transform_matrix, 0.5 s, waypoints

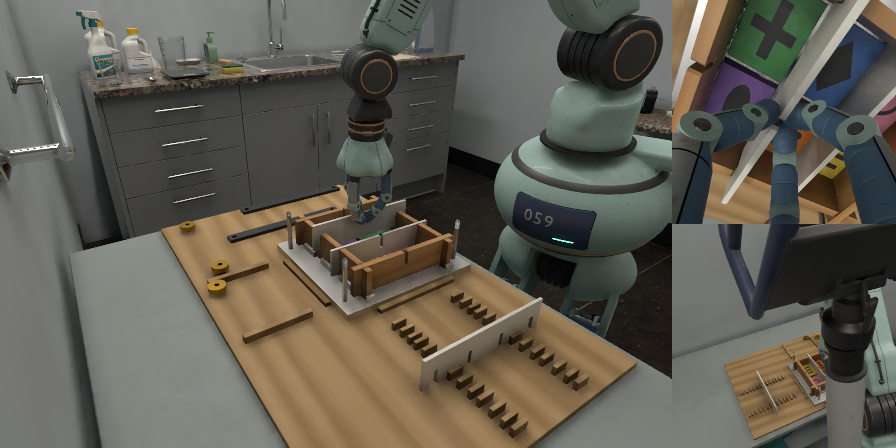R 350 -238 92, -3 -4 -100, 26 96 -5, 1, tips 0 -11 147, 6 4 146, -6 4 146. Base. Camera 900 217 446, -64 -61 -46, -69 73 -1
matrix: -0.965 0.260 -0.032 0.350 0.261 0.964 -0.043 -0.238 0.020 -0.050 -0.999 0.092; gripper: 0.001; thumb: 0.000 -0.011 0.147; index: 0.006 0.004 0.146; middle: -0.006 0.004 0.146
base: 0.000 0.000 0.000

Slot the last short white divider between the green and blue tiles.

matrix: -0.965 0.260 -0.032 0.350 0.261 0.964 -0.044 -0.238 0.019 -0.050 -0.999 0.079; gripper: 0.000; thumb: 0.000 0.000 0.141; index: -0.006 -0.004 0.138; middle: 0.005 -0.004 0.138
